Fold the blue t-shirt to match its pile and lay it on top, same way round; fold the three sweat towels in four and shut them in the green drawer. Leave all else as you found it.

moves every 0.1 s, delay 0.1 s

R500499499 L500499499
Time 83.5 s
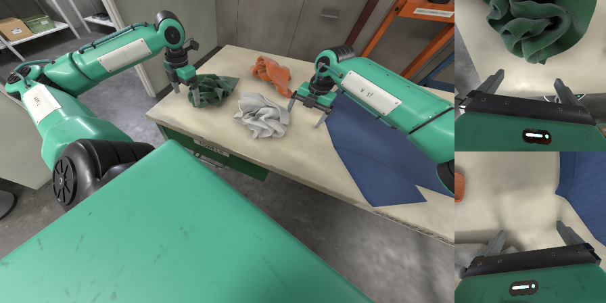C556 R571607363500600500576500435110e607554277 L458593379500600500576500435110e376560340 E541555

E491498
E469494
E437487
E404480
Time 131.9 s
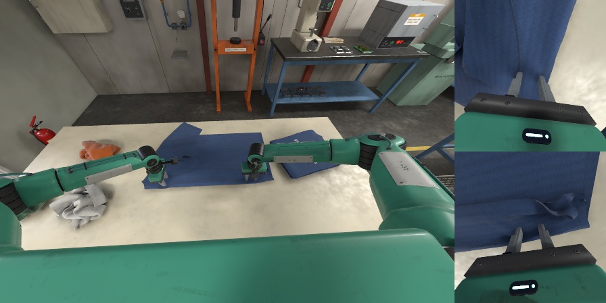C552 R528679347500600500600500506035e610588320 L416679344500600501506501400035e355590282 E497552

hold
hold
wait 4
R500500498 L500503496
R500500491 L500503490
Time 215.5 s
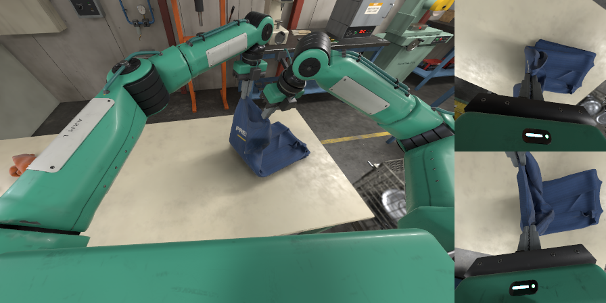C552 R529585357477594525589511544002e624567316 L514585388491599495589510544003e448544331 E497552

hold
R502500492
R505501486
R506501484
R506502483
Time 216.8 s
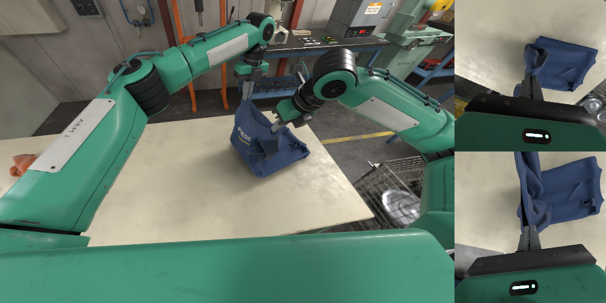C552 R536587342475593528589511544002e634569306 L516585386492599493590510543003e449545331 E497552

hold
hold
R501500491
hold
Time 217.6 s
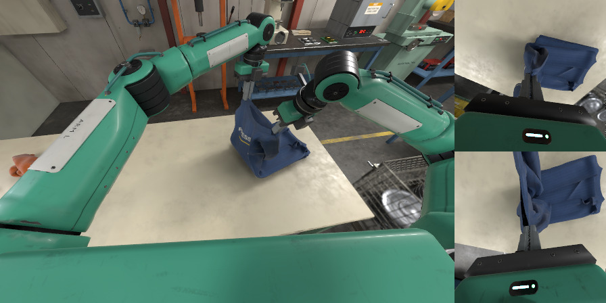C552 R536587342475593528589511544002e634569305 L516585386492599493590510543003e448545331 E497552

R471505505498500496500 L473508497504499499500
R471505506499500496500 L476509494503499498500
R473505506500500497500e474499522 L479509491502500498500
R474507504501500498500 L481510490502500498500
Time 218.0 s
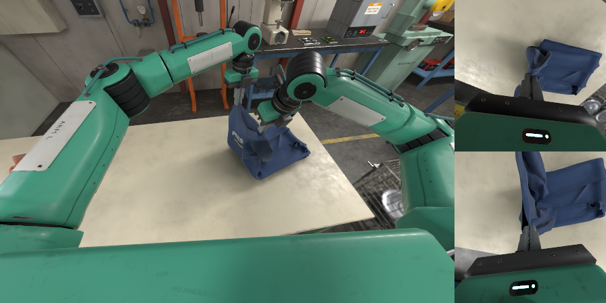C552 R525590345480594526590507544002e623570316 L507590383494600497590507544003e435547332 E497552

R476512498 L481514488
R478518491500499499500 L480518487
R479520488 L480520488500500499500
R480520488501500499500 L480520488
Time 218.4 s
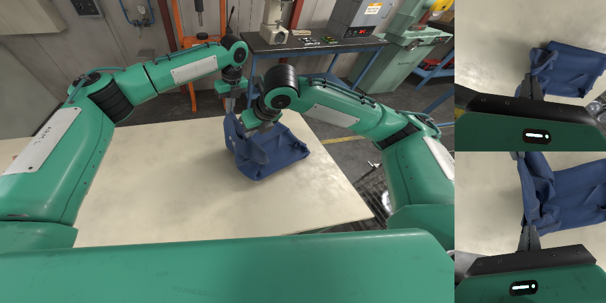C552 R515597344482595527590505544002e614572322 L498597379496600498590505544003e422552332 E497552

R479521487 L479520487501500499500
R480521487501500499500 L480520487
R480520488 L480520487500500499500e477510494
R480520488500500498500 L480520487500500499500
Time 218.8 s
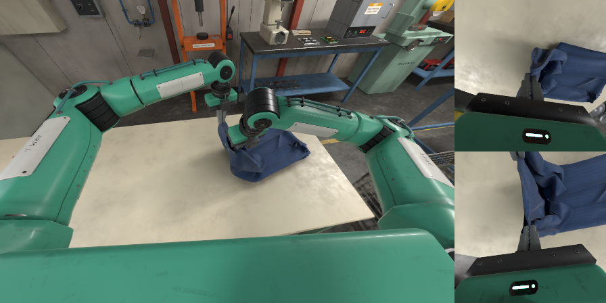C552 R506606339483594528590503544002e606577326 L490606374497600499590503544003e411558330 E497552

R480520487 L480520488
R480520488 L480520488500500499500
R481520488501500499500 L481520488500500498500
R481520488 L481520488501500499500
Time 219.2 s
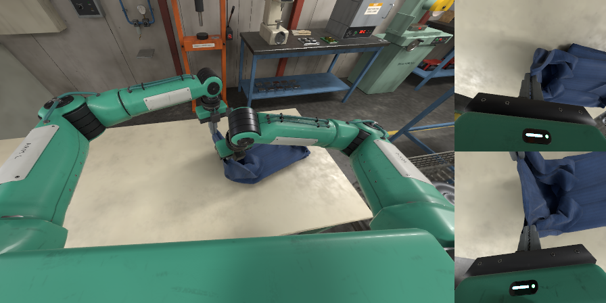C552 R498616334485595528590501544002e597583329 L481616369499600499590501544003e401563326 E497552

R481521488 L482521488
R482522488 L482521488
R483522489e484513500 L483522489
R483523489e484512500 L483522489
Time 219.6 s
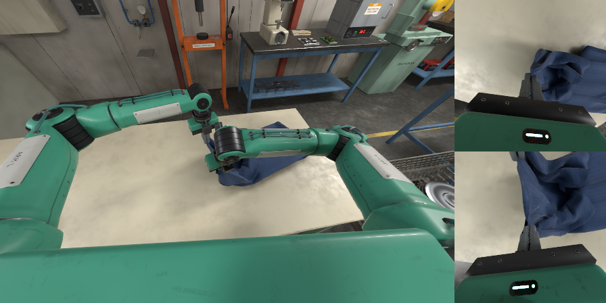C552 R490625329485595529590500544002e588589330 L473626364500600500590500544003e392568322 E497552

R483523489 L482522489
R483522489 L482522489e485508490
R483522489 L483522488
R483522489 L483522488
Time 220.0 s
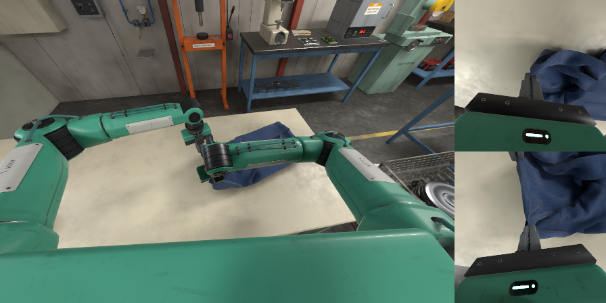C552 R482636325486595529590500544002e581595329 L465636360500600500590500544003e384573317 E497552

R483522489 L483522489
R483522489 L483522489
R483523489 L483522489
R483522489 L484523489
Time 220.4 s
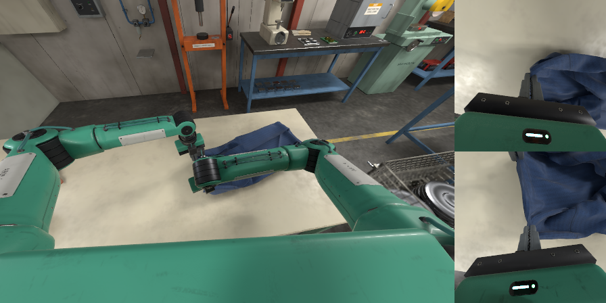C552 R474646321486595529590500544002e573602328 L458646355500600500590500544003e378577311 E497552

R484523489e484510495 L484523490
R485523490 L484523490
R485524491 L484523490
R485522491 L485522491e491506490
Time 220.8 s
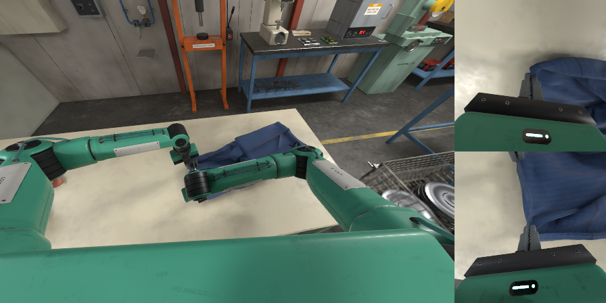C552 R466659316486595529590500544002e563609324 L449659350500600500590500544003e371583304 E497552

R491513494 L491513494
hold
hold
hold
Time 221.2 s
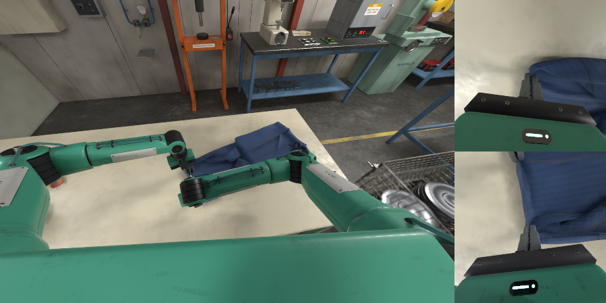C552 R463662315485595529590500544002e561611323 L447662349500600500590500544003e370583303 E497552

hold
hold
hold
L500498500
hold
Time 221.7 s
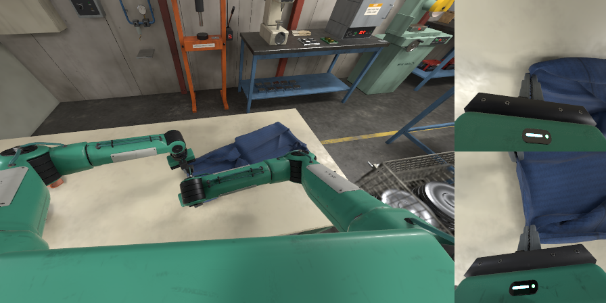C552 R463662315485595529590500544002e561611323 L447662349500600500590500544003e370583303 E497552

hold
hold
R500499498500500500538 L500499498500500500537
R499500498 L499500498
R499500498 L499500498
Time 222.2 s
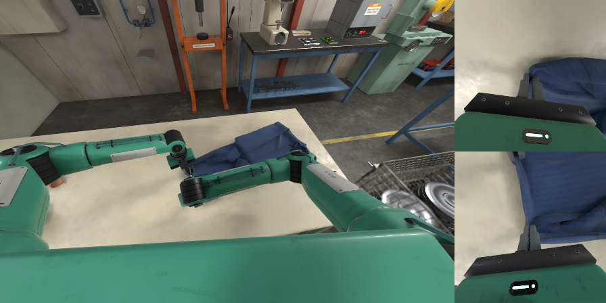C552 R463662315485595529590500544008e561611323 L446662349500600500590500544018e370583303 E497552

R499500498
R499500498 L500499498
R499499498 L499499498
R497493497 L497493497
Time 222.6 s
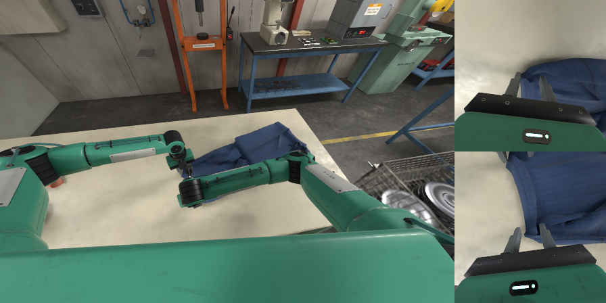C552 R462662314485595529590500544040e560612323 L446662349500600500590500544040e369583302 E497552

R495487497 L495486497
R494482496 L494481496
R496480496 L493480496
R504480495499500500500e499491506 L491481498
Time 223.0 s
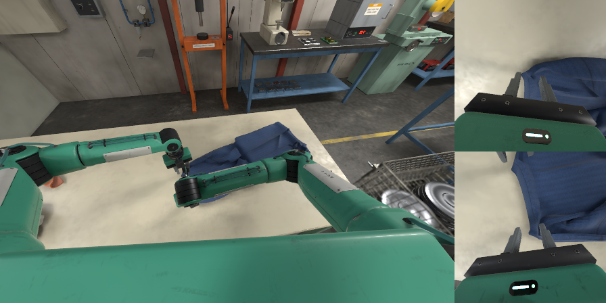C552 R460658313485595529590500544040e557611323 L444657348500600500590500544040e366581300 E497552

R515482495498500499500 L489482500
R530484495497500498500 L485484503
R543486495496500498500 L481486505
R549488495495500498500 L480487506e490489492
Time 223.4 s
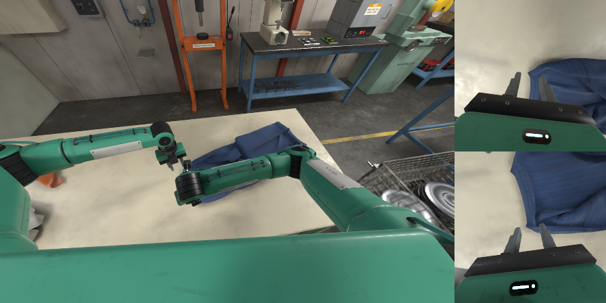C552 R467650311487596526590500544040e562607325 L438650348500600500590500544040e362577297 E497552

R550488495495500497500 L480487506
R549488494495500497500e544488498 L480487506
R548488494494500497500 L480487506
R549488494494500497500 L480487506
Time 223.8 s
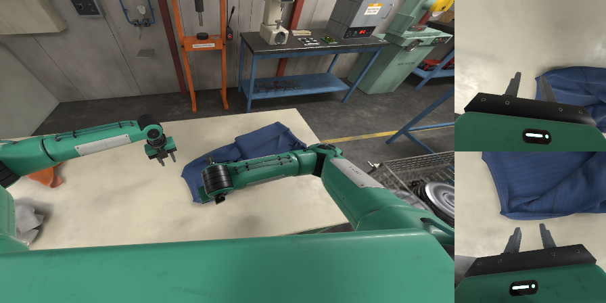C552 R488644309490598519590500544040e581604325 L429644351500600500590500544040e357572293 E497552

R550488494495500497500 L480487506
R549487495495500497500 L480487506
R549488495495500497500 L479486506
R549488494495500497500e548479481 L479486507
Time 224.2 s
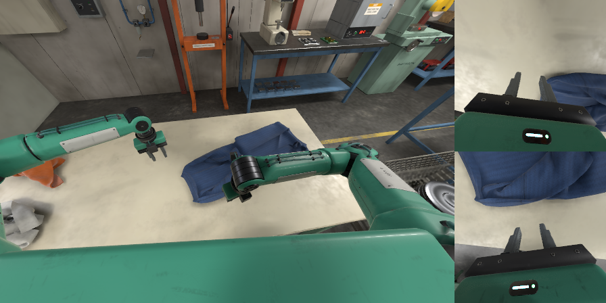C552 R509639307494599511590501544040e602599320 L419639354500600500590500544040e354569289 E497552

R548488494495500497500e547477478 L480487506
R549487494494500497500e547477473 L480488506
R545488495495501497500e543478472 L481488506
R527493497497501498500 L489492503
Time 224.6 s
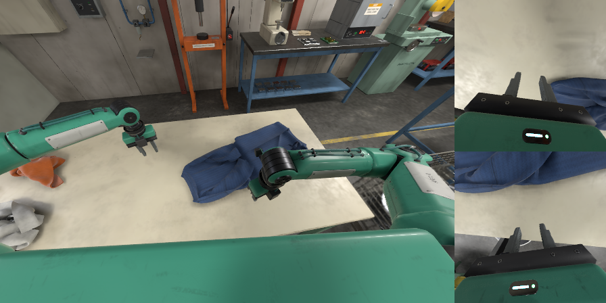C552 R531634305498600503590500545040e624589310 L410634357500600500590500544040e351567285 E497552

R509498498
hold
hold
hold
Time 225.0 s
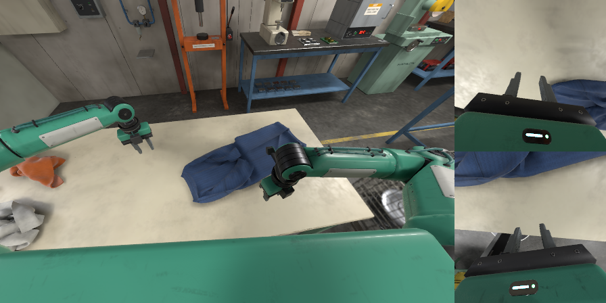C552 R538632305500600500590500544040e630586305 L407632358500600500590500544040e350566285 E497552

hold
L501498498
hold
hold
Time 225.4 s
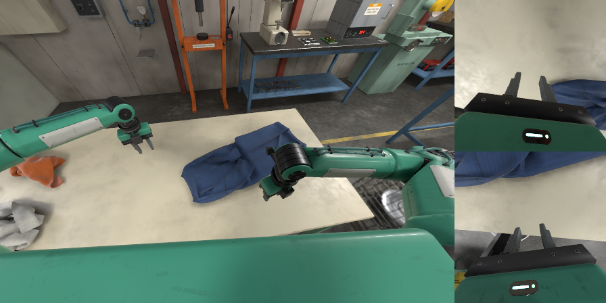C552 R537632305500600500590500544040e630586305 L407632358500600500590500544040e350566285 E497552

hold
R498502515500500500505
R495505532
R493506538
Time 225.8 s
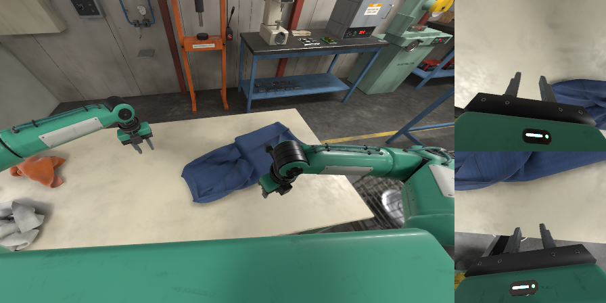C552 R537633310500600500590500544045e629586306 L407632358500600500590500544040e350566285 E497552

R492505537
R493505537
R493505537
R493506536
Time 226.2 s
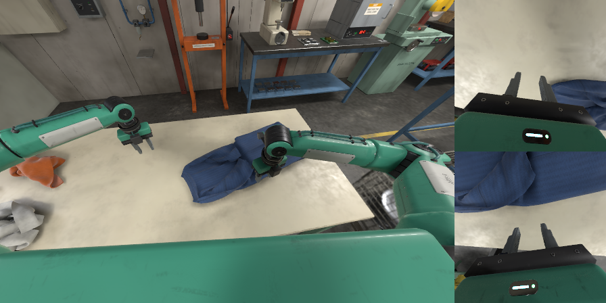C552 R533636326500600499590500544045e625586310 L407632358500600500590500544040e350566284 E497552

R494506536
R494505537e487498512
R493505537e486497513
R493505536
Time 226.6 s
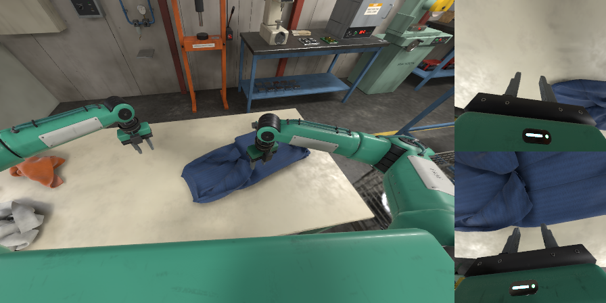C552 R530639343500600499590500544045e619586315 L407632358500600500590500544040e350566284 E497552

R493505533
R496503520
R500500506
hold
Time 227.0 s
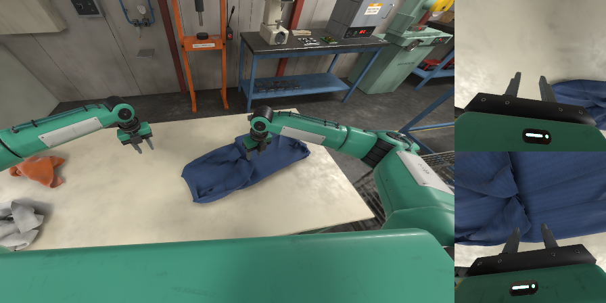C552 R528641355500600499590500544045e614586319 L407632358500600500590500544040e350566284 E497552

hold
hold
R500495499e499495500 L501495499e501493502
R500487499e499487500 L501486499e501485502
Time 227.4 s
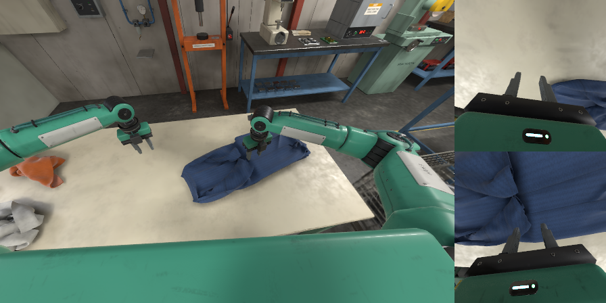C552 R528641355500600500590500544045e614586319 L407632358500600500590500544040e350566284 E497552

R501479499e499480501 L501478499e501479502
R501475499e500478501 L500474498e501479502
R501473499e499478501 L500473499e501479502
R500476499e499479501 L501476499e501480502
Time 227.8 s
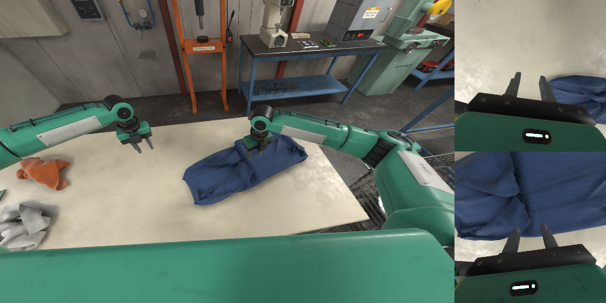C552 R528639355500600500590500544045e614585319 L407630358500600500590500544040e350565284 E497552

R500480499e499480501 L501479499e502481502
R501485499e499483500 L501485499e502482503
R501493499e499490499 L500493499e501489504
hold
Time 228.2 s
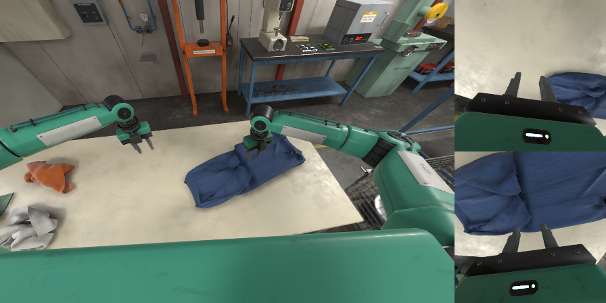C552 R528640355500600500590500544045e614586319 L407631358500600500590500544040e350565284 E497552

hold
hold
L501498499
R500499498500501500505 L503498500501501500505
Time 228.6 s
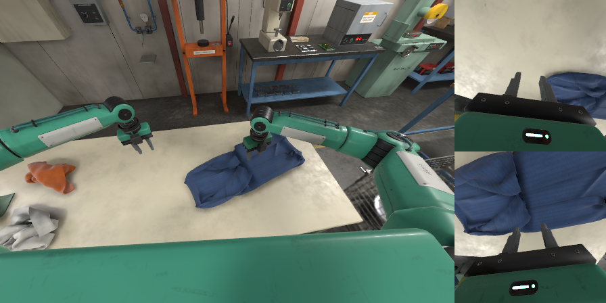C552 R528641355500600500590500544045e614586319 L407632357500600500590500544040e350565284 E497552

R498502494500508500500 L515501508501508500500
R496507490500515500500 L528505516500515500500
R496510488500518501500 L535507519500518501500
R496509488500518501500 L535506519500519501500
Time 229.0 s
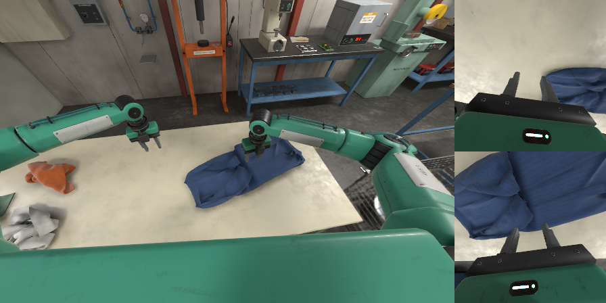C552 R526643352500600500596500529050e613588319 L415633363500600500595500530045e354566290 E497552

R496508487500518500500 L534506519500519500500
R495508487500518500500 L533506519501518499500
R494508487500519500500 L533506519501518500500e528502527
R495509488500519500500 L534506519500519500500
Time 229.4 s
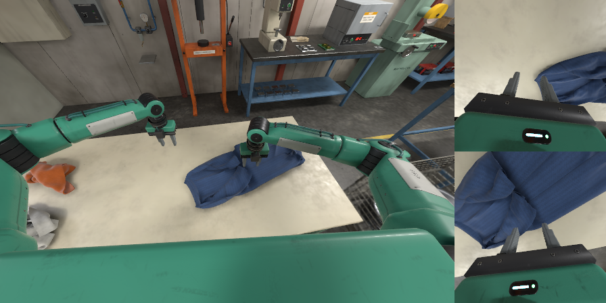C552 R524647347500600500600500502050e612593317 L430637372500600500600500502045e365569302 E497552

R496509488500518500500 L534505519500519500500
R495509487500518500500 L534506518501518500500
R494508487501518500500 L533506519501518500500
R495509487500518500500 L533506518501518500500
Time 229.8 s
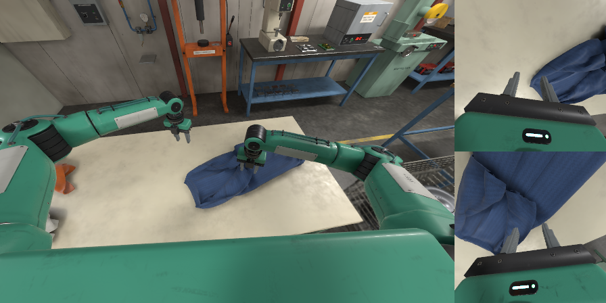C552 R521652341500600500596500473050e611598315 L444640381500600500596500473045e378571313 E497552

R497509490500516500500e498508497 L531505514501517500500
R498510493500513500500 L528505511500516500500
R498510494500511500500 L526505509500516500500
R498510495500510500500 L526505507501515500500e526501511
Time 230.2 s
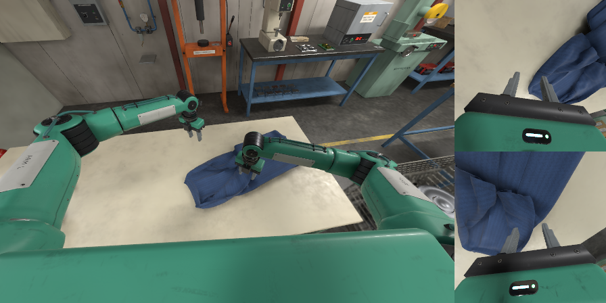C552 R520656338500600500588500452050e610602313 L458643387500600500586500449045e391573321 E497552

R499510495500510500500 L525504507501515500500
R499510495500511501500 L525503507501515500500
R499511495500511501500 L526505506500515500500
R499510495500510500500 L526505507500515500500
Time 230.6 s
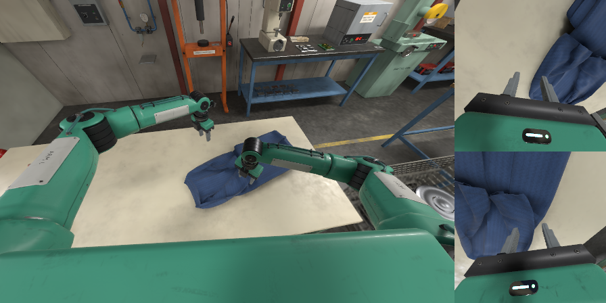C552 R519661336499600500578500438050e609606311 L469645391499600500572501430045e402574325 E497552

R498510495500510500500 L526505507500515499500
R498510495501511500500 L525504507501515499500
R498510495500511500500 L525504507501515500500
R498509495500509500500 L524504506500514500500
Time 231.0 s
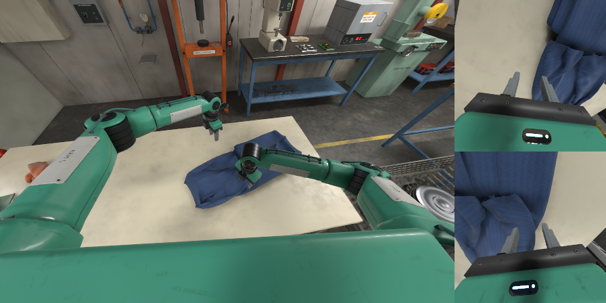C552 R519666334499600500567500426050e608610308 L481648395500600500553500415045e414576328 E497552

R499505497500506500500 L514503503500508500500
R500501498 L504500500
L499499499501500500500
hold
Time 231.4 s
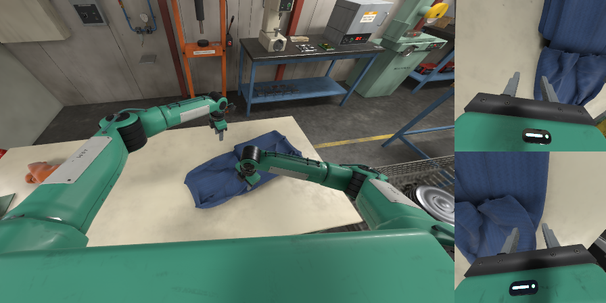C552 R518669333499600500561500421050e608612307 L486649396500600500544500410045e422578329 E497552

hold
hold
L499499499
R499499500 L498499499
hold
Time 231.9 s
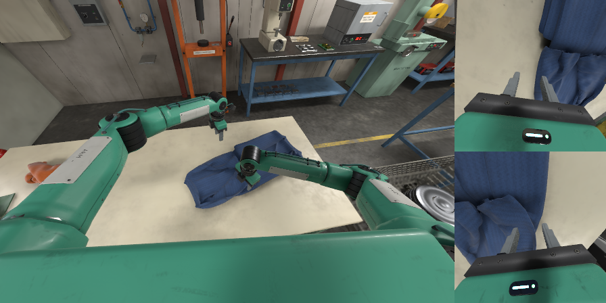C552 R518669333499600500562500421050e608612307 L486649397500600500544501410045e422578329 E497552

hold
hold
R499504499
R499508499
R499509499
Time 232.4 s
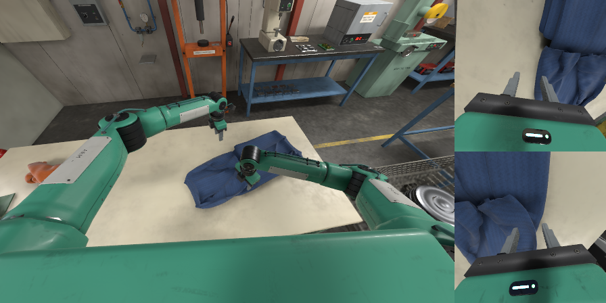C552 R518669334499600500562500421050e608613307 L485649397500600500544501410045e422578329 E497552

R499509500
R499510500e498501501
R500510499
R500509499
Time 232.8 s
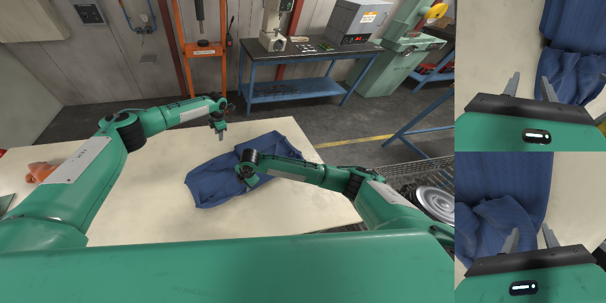C552 R518674334499600500562500421050e607614306 L485649397500600500544501410045e422578329 E497552

R499508499
R499505499
hold
L499499499
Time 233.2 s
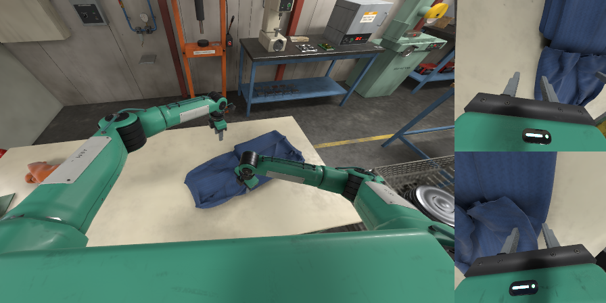C552 R518677334499600500562500421050e607615305 L485649397500600500544501410045e422577329 E497552

hold
R500499500501500500497
hold
R499499500500500500497
hold
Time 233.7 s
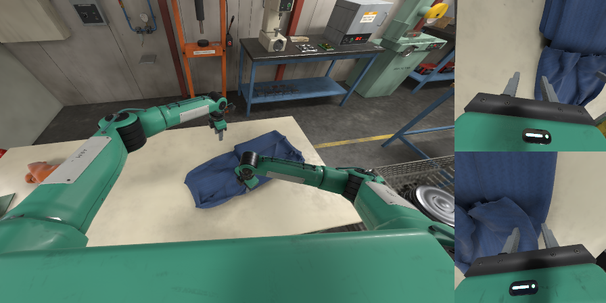C552 R518678334499600500562501421047e607615305 L485649397500600500544501410045e422577329 E497552

R498499500500500500497
hold
R499499500500500500497
R499499500
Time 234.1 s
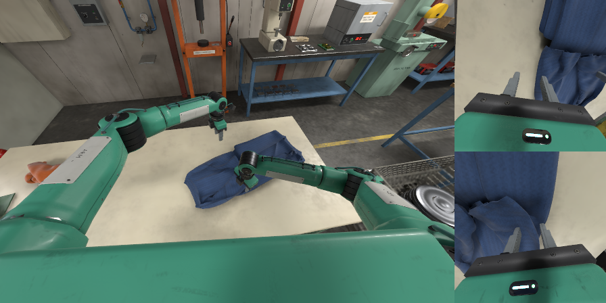C552 R518678334499600500562500421041e606615306 L485649397500600500544501410045e422577329 E497552

R499499500500500500497
R498499500
R498499500500500500497
R499499500
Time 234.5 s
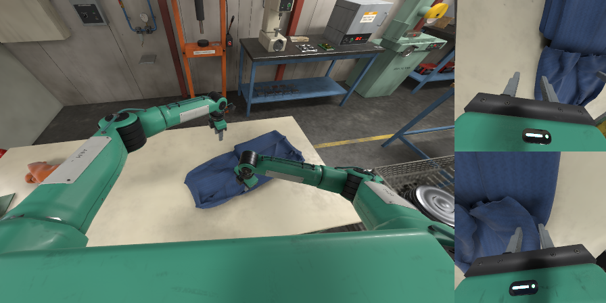C552 R517678335499600500562500421035e606615306 L485649397500600500544501410045e422577329 E497552

R499499500500500499497
R499499500
R499499500500500500497
R499499500
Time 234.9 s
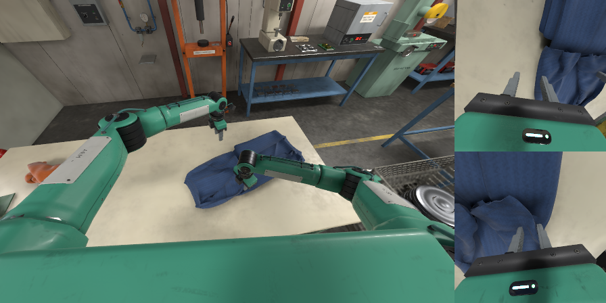C552 R517677335500600500562500421029e605615306 L485649397500600500544501410045e422577329 E497552

R499499500501500500497
R499499500
R499499500500500500497
R499499500
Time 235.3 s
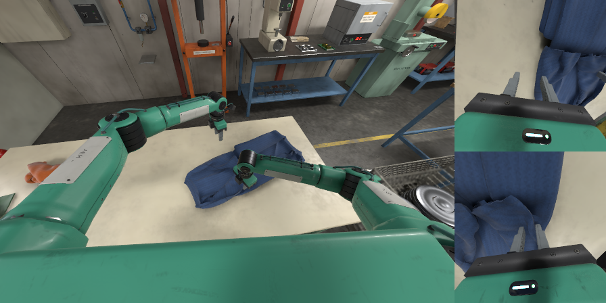C552 R517677336500600500562501421023e605615306 L485649397500600500544501410045e422577329 E497552

R499499500500500500497
R499500500
R499500500500500500497
R499499500
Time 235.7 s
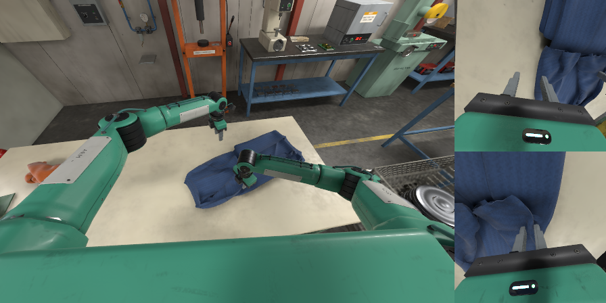C552 R516677336500600500562500421017e605615307 L485649397500600500544501410045e422577329 E497552

R498499500500500500497
hold
R499499500500500500497
hold
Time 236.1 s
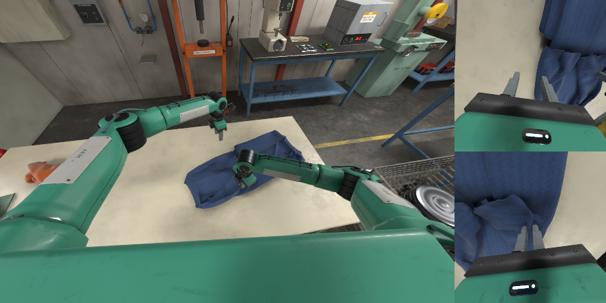C552 R516677336499600500562500421011e604615307 L485649397500600500544501410045e422577329 E497552

R499499500500500500497
R499499500
hold
hold
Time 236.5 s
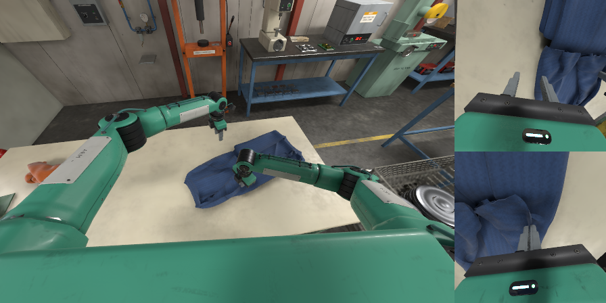C552 R516677337499600500562500421003e604615307 L485649397500600500544501410045e422577329 E497552

R499499499500500500497
hold
hold
R500500499501500500504
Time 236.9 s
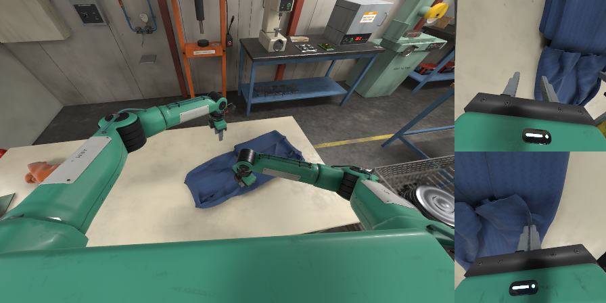C552 R516677337499600500562500421002e604615307 L485649397500600500544501410045e422577329 E497552

hold
hold
hold
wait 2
R498489498
